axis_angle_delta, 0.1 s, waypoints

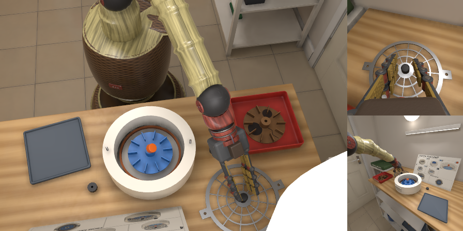R 626 573 66, 50 49 -71, 69 -72 0, 35. Camera 942 459 1025, -45 -12 -88, -25 97 0

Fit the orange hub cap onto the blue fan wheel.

position: -0.7 -1.2 3.0; rotation: 0.81 -0.23 0.54 0.1; gripper: 4.1
